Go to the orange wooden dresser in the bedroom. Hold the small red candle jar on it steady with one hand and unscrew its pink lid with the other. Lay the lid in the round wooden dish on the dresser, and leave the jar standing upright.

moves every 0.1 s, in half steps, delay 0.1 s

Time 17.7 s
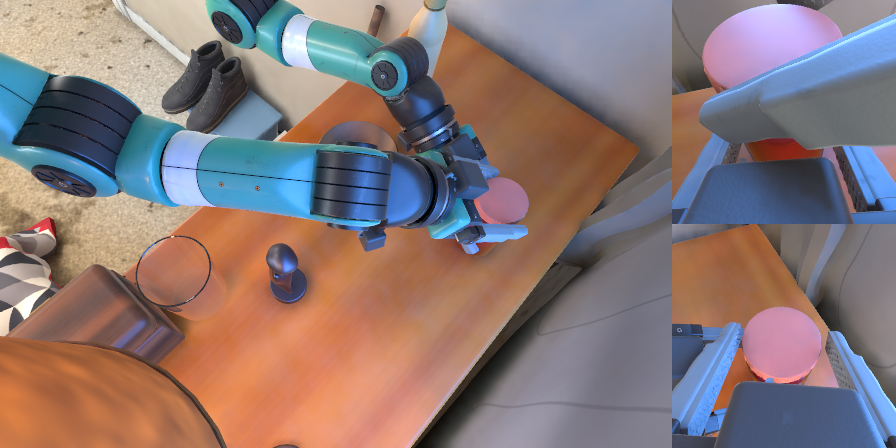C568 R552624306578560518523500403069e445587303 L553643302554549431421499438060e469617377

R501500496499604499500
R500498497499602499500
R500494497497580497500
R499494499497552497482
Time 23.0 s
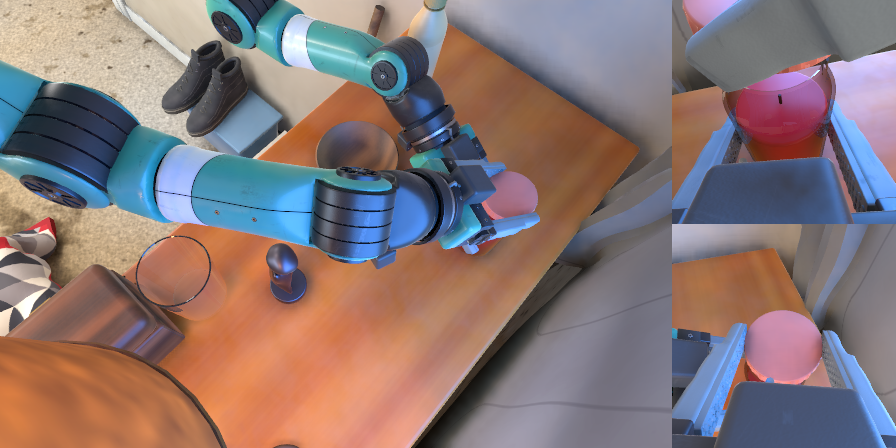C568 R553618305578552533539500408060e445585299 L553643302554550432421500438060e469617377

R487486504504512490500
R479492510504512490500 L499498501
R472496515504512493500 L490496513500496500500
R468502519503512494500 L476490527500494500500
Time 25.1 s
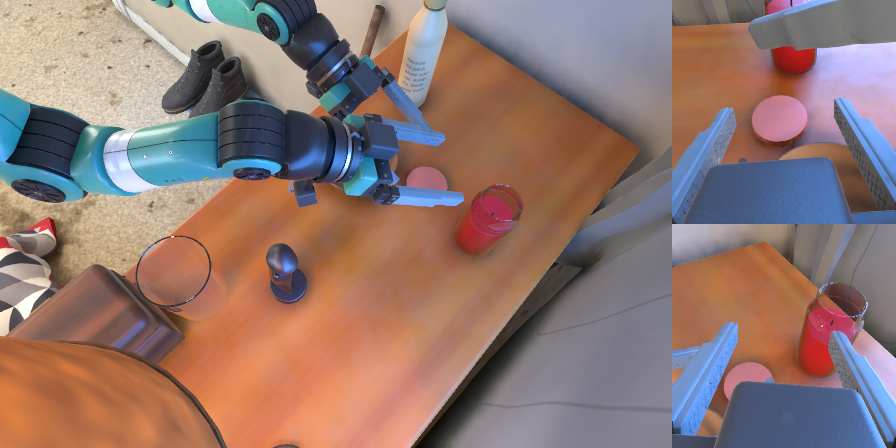C568 R536624317587548514516500401074e423609312 L526638331569549447439500421080e435618400

R499554524497512517500 L434500603500482497500
R500552523497510517500 L449502607501480499500
R502544518499510516500 L475504598500482500500
R500536514499508513500 L498504585500486500500
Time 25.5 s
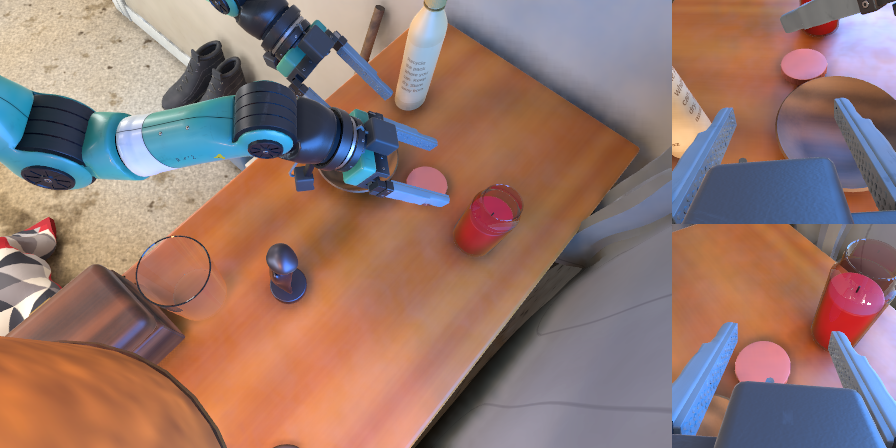C568 R535633321583556508509500400074e424608316 L515638346574548454447500415080e418608412

R499532513499506510500 L517502572499488499500
R500528511500506508500 L525498563499490496500
R500528514500506508500 L532496556
R500522511499506507500 L530496543499496496500
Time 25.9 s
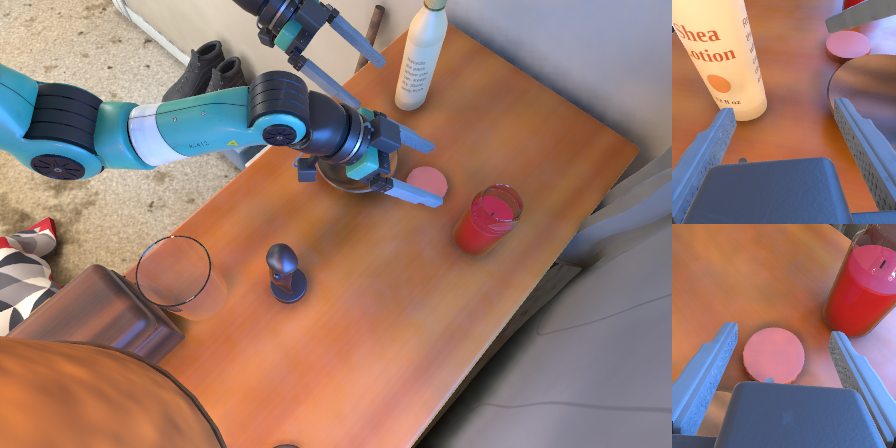C568 R535641324578562503504500400074e426607318 L514639363579548461456500410080e405605390

L520496525
hold
hold
hold
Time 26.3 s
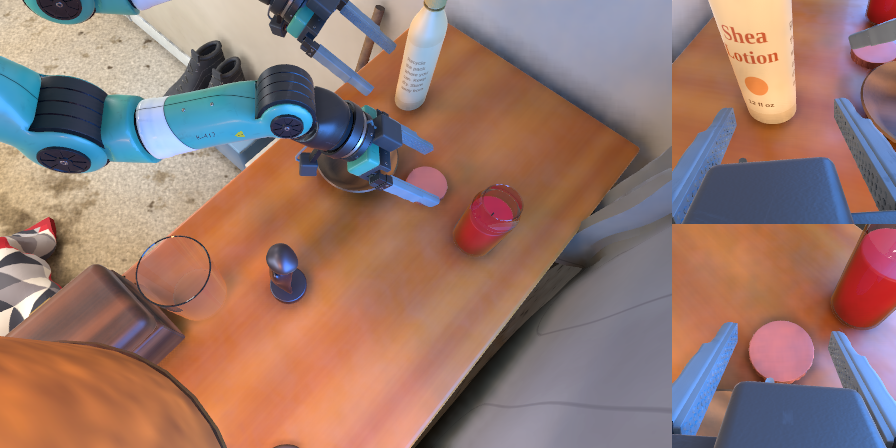C568 R535643326576565501502500400074e428606319 L518638368580546462458500409080e410608377

R503508500500500503500
R506520500500500506500
R508532500502500507500
R507538498502500507500
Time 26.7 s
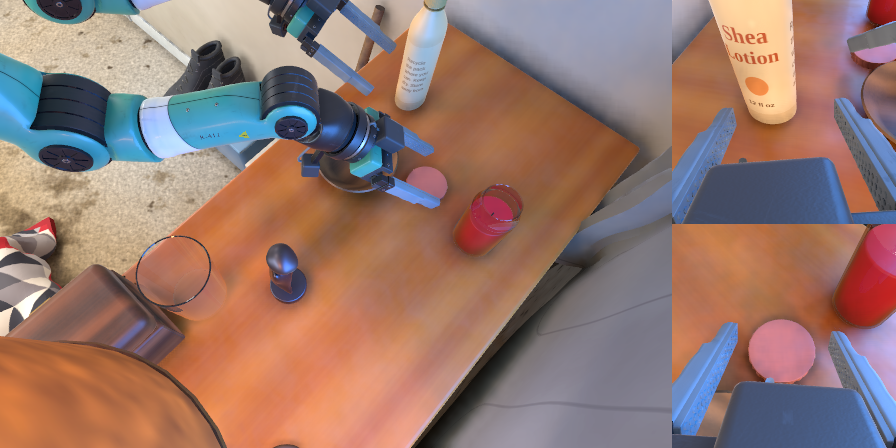C568 R536645326575566501502500400074e429605319 L519638368580546462458500409080e410608377

R506530500
R503522500
hold
hold
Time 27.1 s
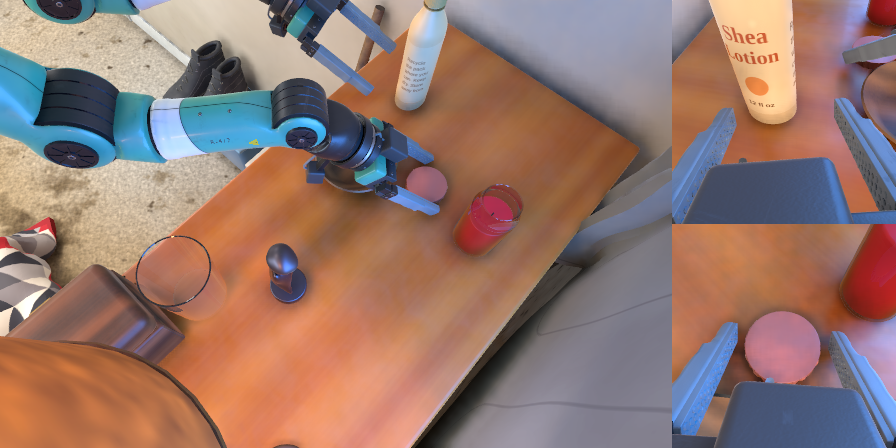C568 R537651326573568501502500400074e431603319 L518638368580546462458500409080e410608377

hold
R500500500500500500480
hold
hold
hold
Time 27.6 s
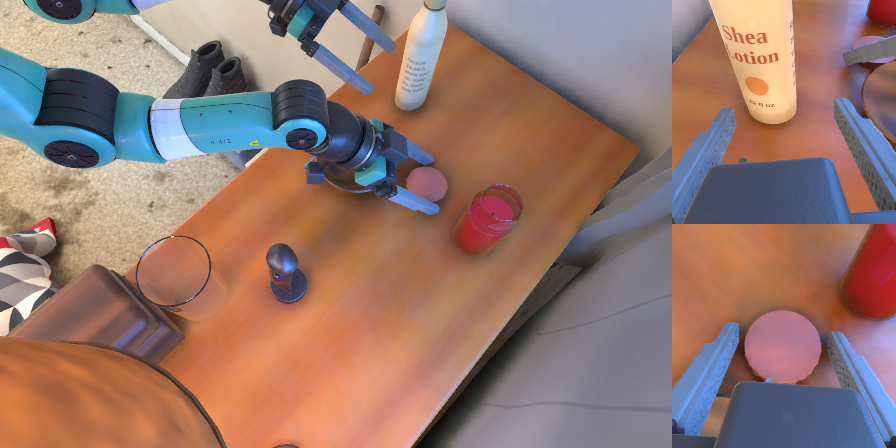C568 R537651326573568501502500400064e431603319 L518638368580546462458500409080e410608377

hold
hold
R500500500500500500493
hold
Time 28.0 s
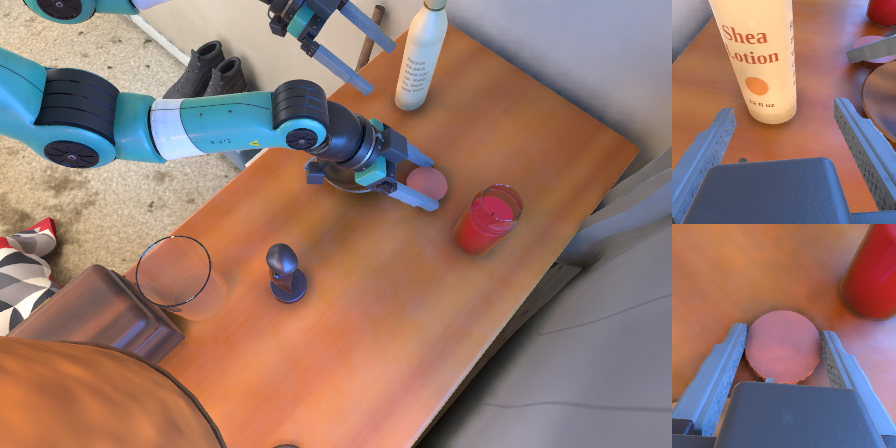C568 R537651326573568501502500400059e431603319 L518638368580546462458500409080e410608377

R500500500500500500504
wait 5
R500476500500498494500
R499450501500496486500
R482426507501494479500
R458422515501494476500
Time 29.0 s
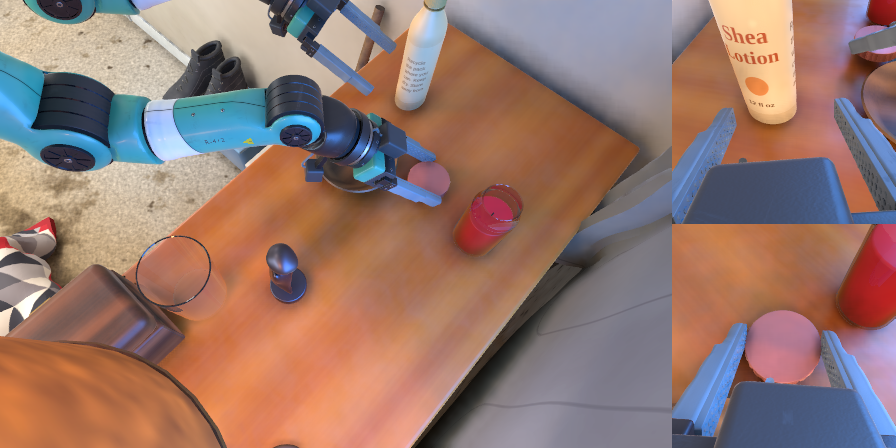C568 R537646326576564502503500400059e430604319 L519638368580546462458500409080e410608377

R432434524501494476500
R413458530501494479500
R404488532501496484500
R403510531500496492500
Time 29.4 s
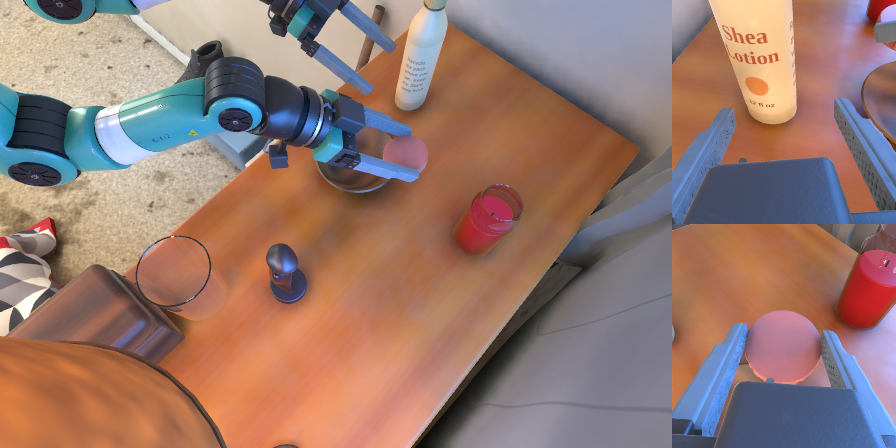C568 R524635330584553506507500400059e416613319 L519638368580546462458500409080e410608377

R424528527500496497500
R447534518500496503500
R475528509
hold
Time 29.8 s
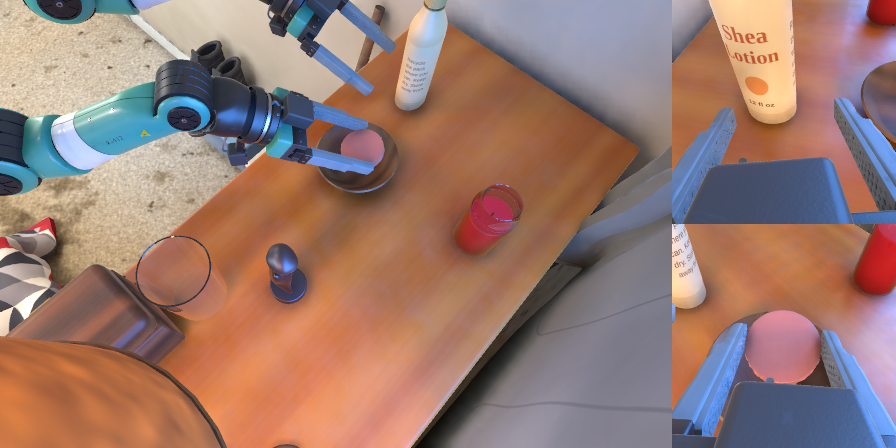C568 R511639334585552508509500400059e401618318 L518638368580546462458500409080e410608377

R497504500500500503500
hold
R500500500
hold
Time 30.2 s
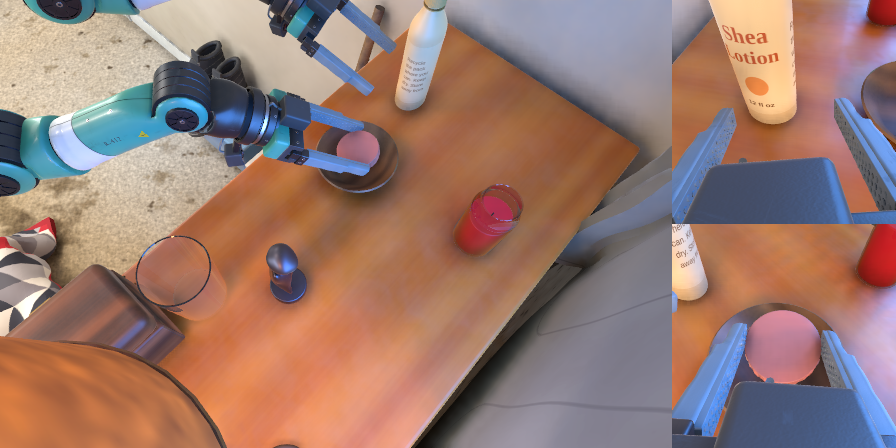C568 R511640334584553508509500400059e400618318 L518638368580546462458500409080e410608377

R500512503
R499520504
R497532503
R499534501
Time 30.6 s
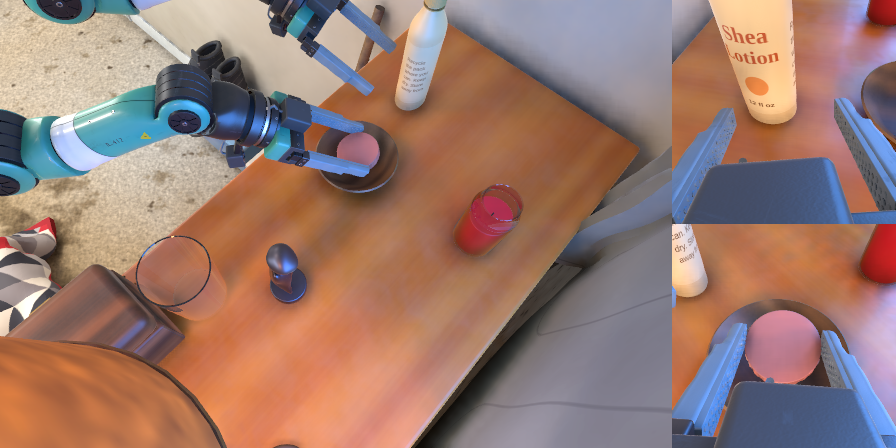C568 R511642335584553508509500400059e400619318 L518638368580546462458500409080e410608377

R500528500
R500518500500500500510
R500508500500500500504
hold
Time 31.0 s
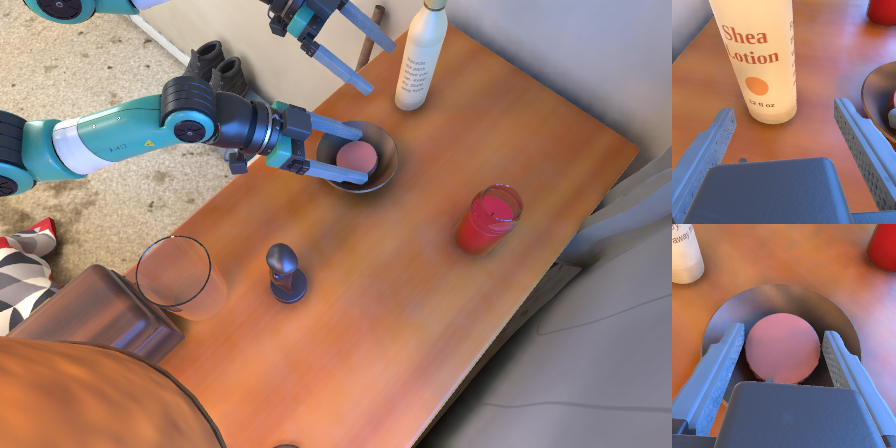C568 R511647335584553508509500400069e399619318 L518638368580546462458500409080e410608377

hold
hold
R500500500
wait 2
R497486500500500497500
R494468500501500493500
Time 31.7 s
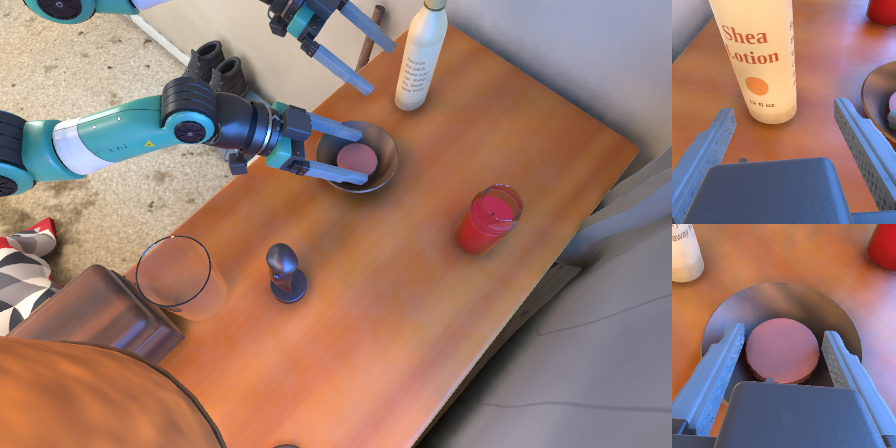C568 R511647335584553508509500400063e399619318 L518638368580546462458500409080e410608377

R482448499501500490500
R467440496501500487500
R455436495500500486500
R448442494500500486517
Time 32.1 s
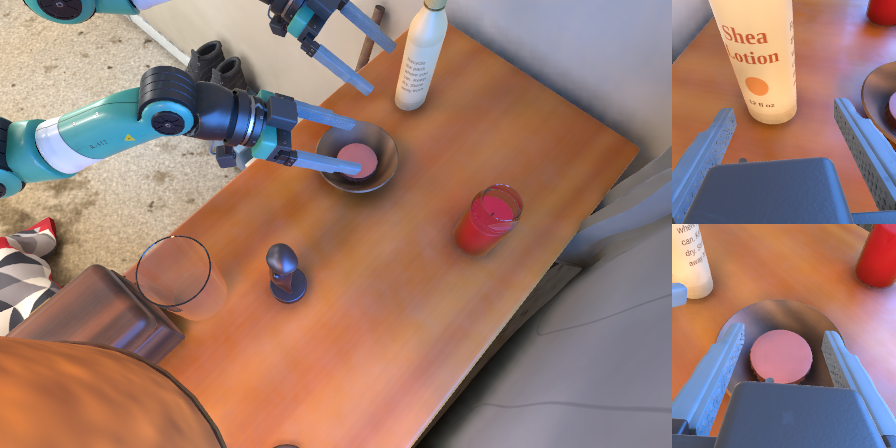C568 R507638335588548508509500400063e395619318 L519638368580546462458500409080e410608377

R453450496501500487500
R463462498501500490500
R482478499
hold
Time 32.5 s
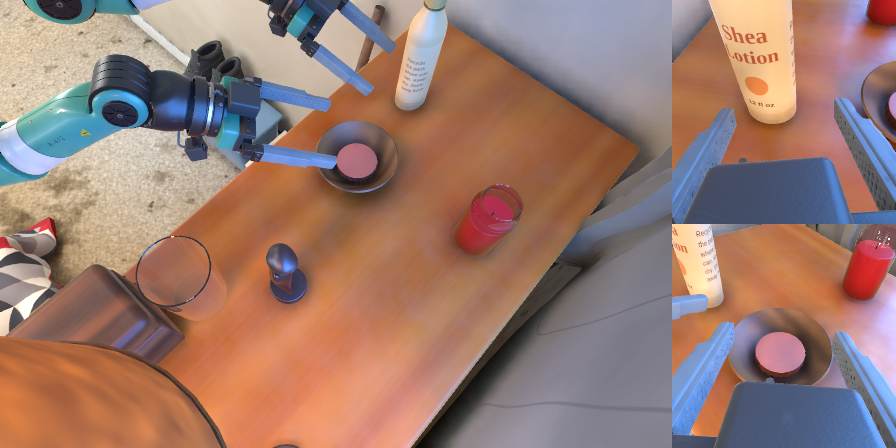C568 R499629334591541508509500400080e386620316 L518638368580546462458500409080e410608377

hold
R500500500
hold
hold
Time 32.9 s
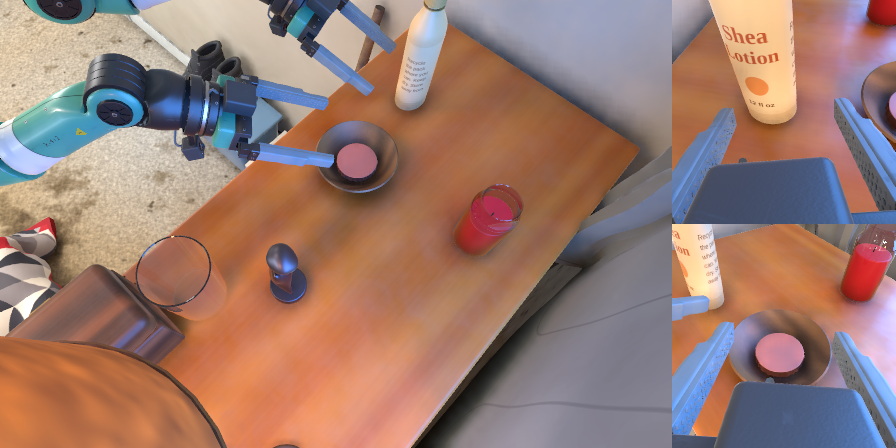C568 R498629334591541508509500400080e385620316 L518638368580546462458500409080e410608377

hold
hold
hold
hold
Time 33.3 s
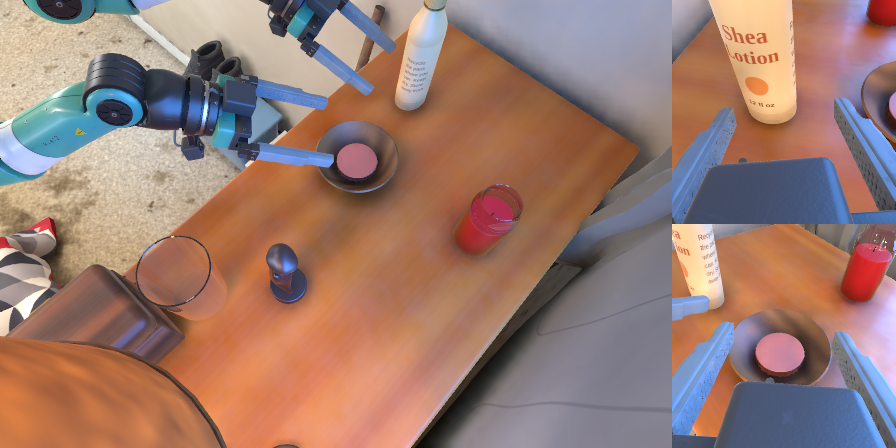C568 R498629334591541508509500400080e385620316 L518638368580546462458500409080e410608377

done
